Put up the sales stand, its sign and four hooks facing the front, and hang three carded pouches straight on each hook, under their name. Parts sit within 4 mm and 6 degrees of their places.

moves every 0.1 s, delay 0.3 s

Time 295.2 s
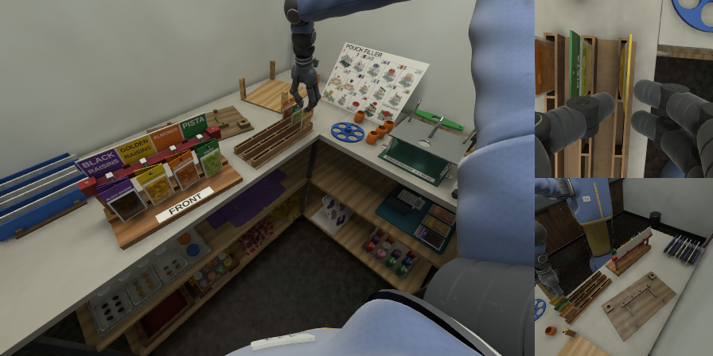C547 R539618464514598513570499428014t500481676i515518678m485518678e594499373

R500503499
R500508499501500500500
R501510498
R501509498
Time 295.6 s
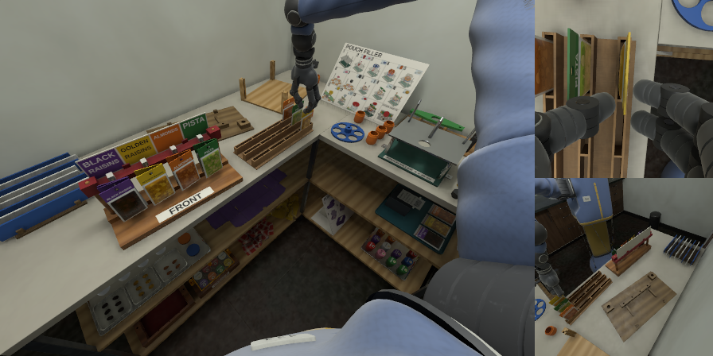C547 R539618464514598513570500428014t500481676i515518678m485518678e595499374

hold
R499500498
hold
hold
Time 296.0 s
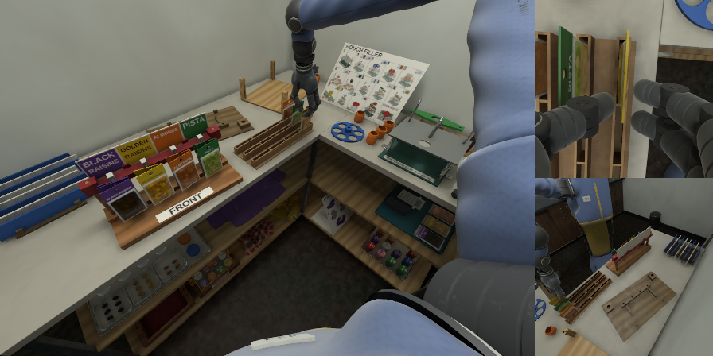C547 R540622464514598514570500428014t500481676i515518678m485518678e596501374

Rt500504500i500496500m500496500
Ri500495500m500495500
Rt500504500i500495500
Rt500504500i500495500m500495500
R499498499t500504500i500495500m500495500
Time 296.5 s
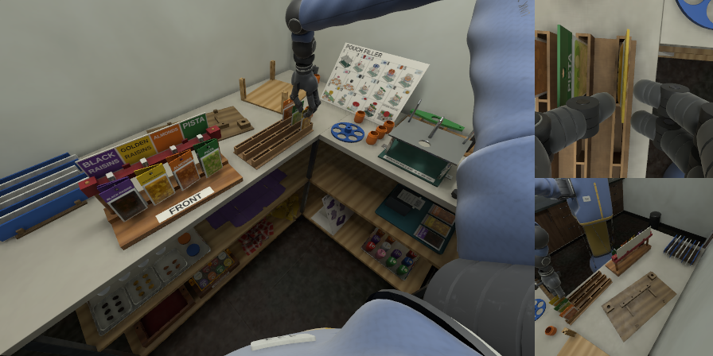C547 R540623464514598514570500428013t500481676i515517678m485517678e596502374

Rt500504500i500495500m500495500
R499497499t500504500i500495500m500495500
R499489498t500501499i500498499m500499499
R499479498t500505498i500496498m500497498
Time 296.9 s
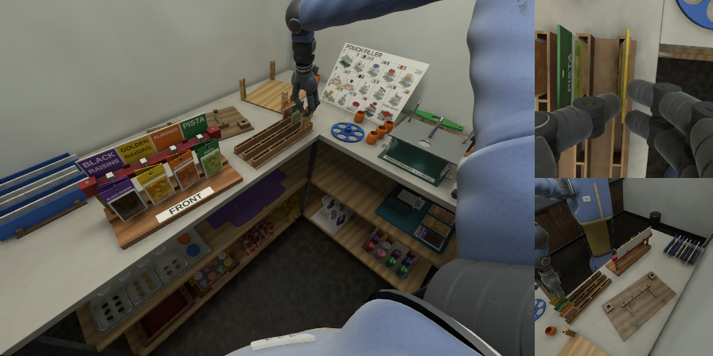C547 R540623464514598514570500428002t500487676i515511678m485511678e596502374

R499473498t500508496i500494497m500495497
R498473497i500494497
R491476492500499500500t500508496i500493497m500494497
R483480484500498499500t500508497
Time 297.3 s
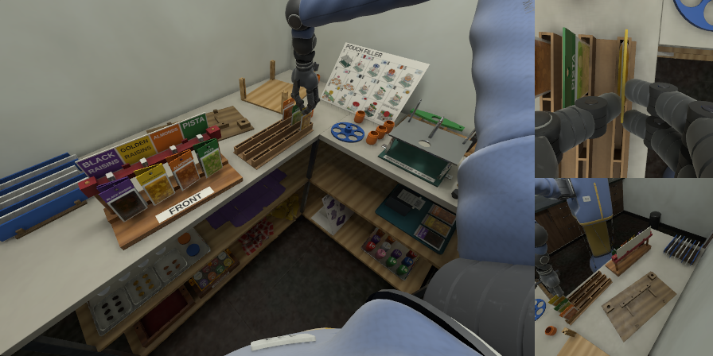C547 R540619463514598514570501428000t500488677i515509678m485509678e596500373

R473484474500498499500m500494498e491489498
R465488467500498500500e489490499
R462492464500498500500e488493501
R461495463499498500500e486495502
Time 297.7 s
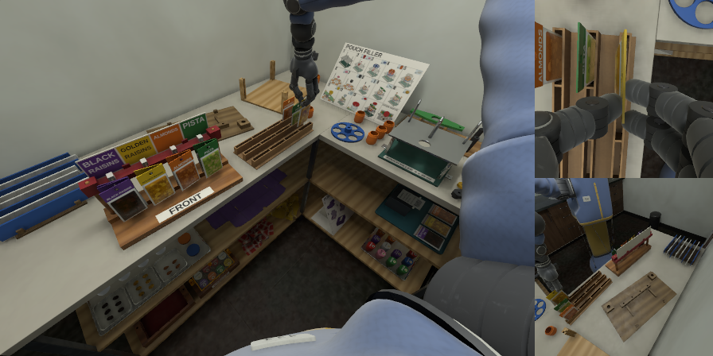C547 R536609460514598514571500429000t500489676i515508678m485509677e596495371

R460498462499498500500e484496503
R461500461499498500500e483498504
R462500460499498500500e482498504
R462500460e481498504
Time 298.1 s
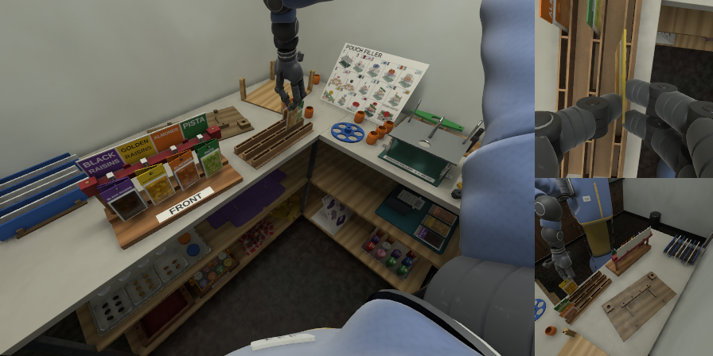C547 R520605446514598515573500432000t500489676i515508678m485509678e591489370

R463501460499499500500e479499505
R462501460499498500500e478499505
R463501460499498500500e477499504
R463501459500498500500e474495502
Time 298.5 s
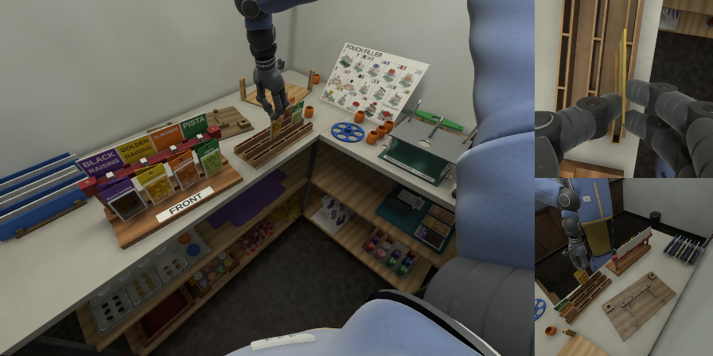C547 R503606429514598515575500434000t500489676i515508678m485509678e583487371

R463501458e467483496
R464500459499499500500e466483495
R464500459499498500500e468492498
R464500460e470498501
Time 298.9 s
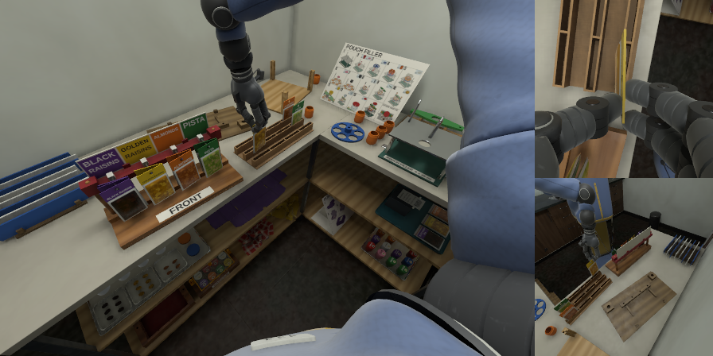C547 R487607412514598516577500436000t500489676i515508678m485509678e572484372

R464500460499499501500e469499501
R464500460499498500500e467500500
R463500459e464501499
R462500459500499500500e462501498
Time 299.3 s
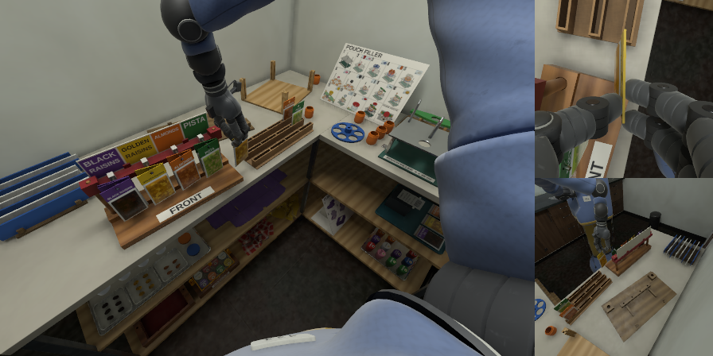C547 R471608394514598516578499437000t500489676i515508678m485509678e557478371

R461500459500499500500e461500496
R461501460499498500500e461502495
R461501462e461503494
R461500463499499501500e457493485
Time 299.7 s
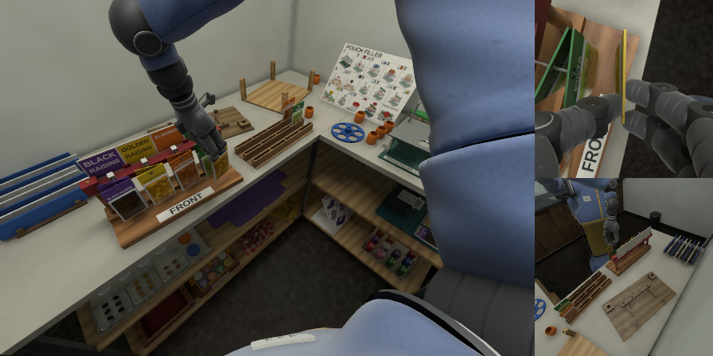C547 R455609377514598516579499439000t500489676i515508678m485509678e540477370

R459500464500498501500e453486477
R458500467500498500500e455493480
R460500475500498500500e462502487
R465500485e470505491
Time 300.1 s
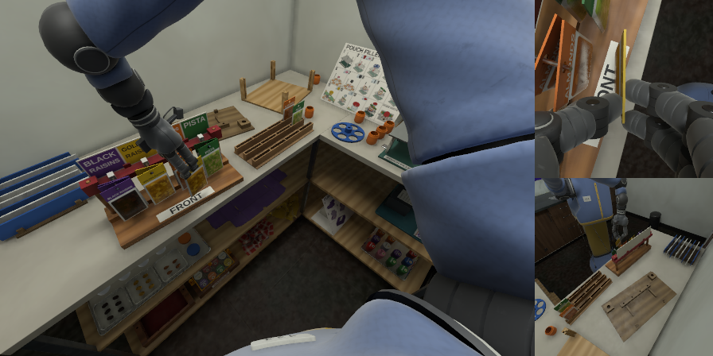C547 R438609361513598515580499441000t500489676i515508678m485509678e521475365

R475500496499499501500
R483499504
R492498505500499500500
hold
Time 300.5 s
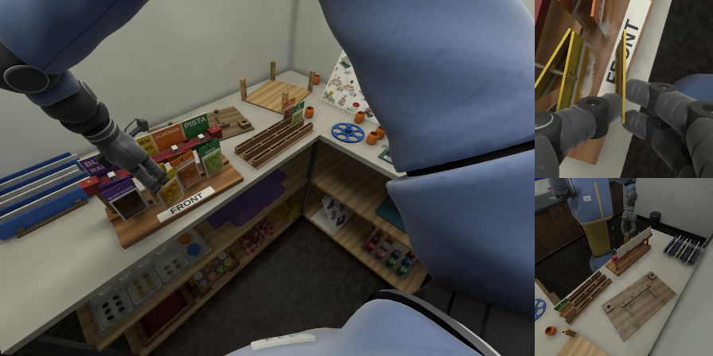C547 R421610351513598516582498443000t500489676i515508678m485509678e503474358

hold
hold
hold
hold
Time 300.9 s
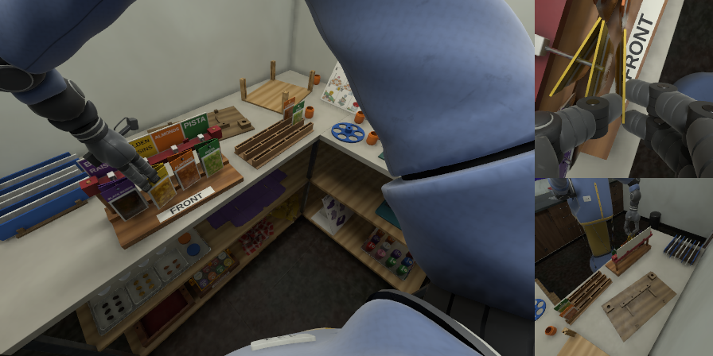C547 R416610352513598516583498444000t500489676i515508678m485509678e500475356

R500500499
hold
hold
hold
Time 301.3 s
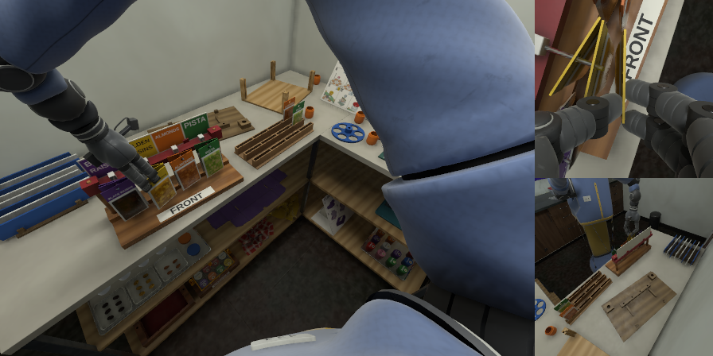C547 R416610352513598516583498444000t500489676i515508678m485509678e500475357

R497499501500501500500
R495499503499502499500
R495499504499503498500
R495499504500503498500
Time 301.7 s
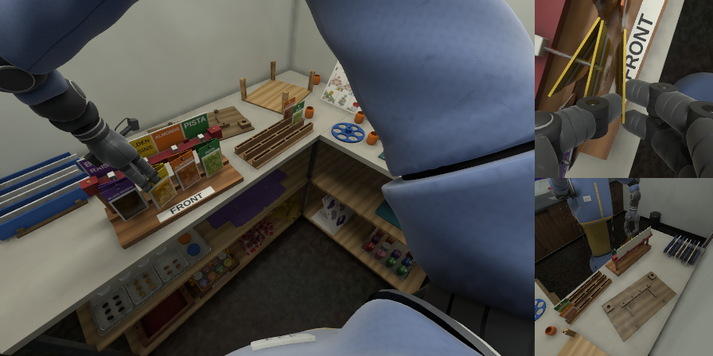C547 R416610352513598516583498444000t500489676i515508678m485509678e500475357

R495499504500502499500
R495498504500501499500
R496498504
R496499503
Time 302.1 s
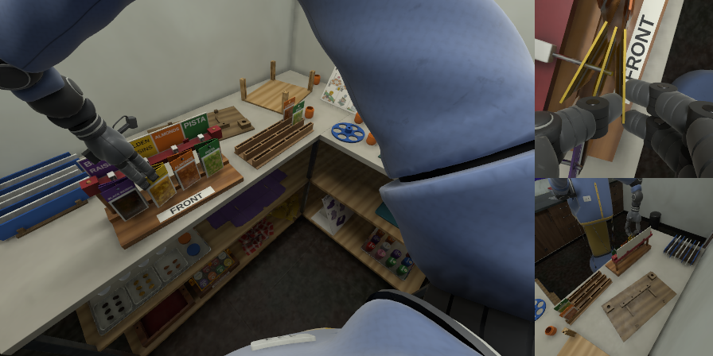C547 R414610354515598514580496441000t500489676i515508678m485509678e497476356

R496500502
R496500502
hold
hold
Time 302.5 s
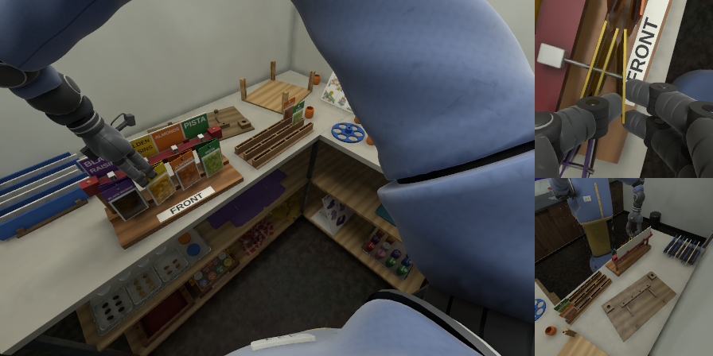C547 R413610356516598513580495440000t500489676i515508678m485509678e496477356

hold
hold
hold
hold
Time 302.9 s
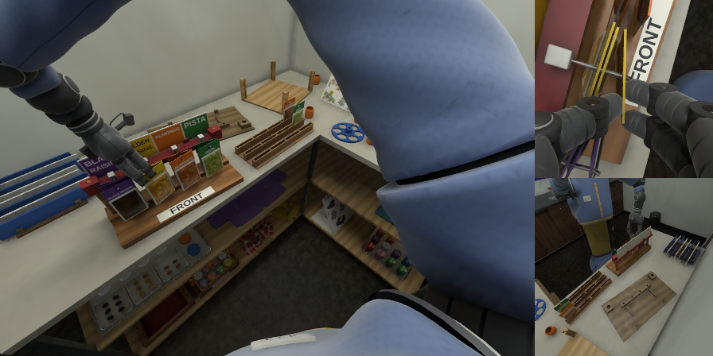C547 R412610357516598514580495440000t500489676i515508678m485509678e495477356

Rt500506497i500496498m500494498
Rt500502499i500498499m500498499
Rt500499500i500501500m500501500
Rt500498500i500502500m500502500
Rt500497500i500503500m500504500
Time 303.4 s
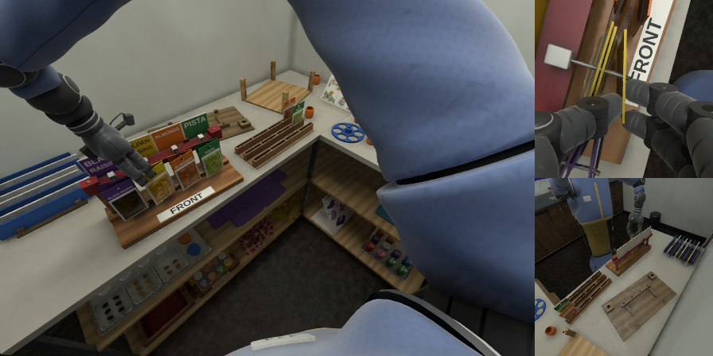C547 R412610357516598514580495440000t500489676i515509678m485509678e495477356

Rt500496500i500504500m500505500
Rt500494500i500507500m500506500
Rm500505500
hold
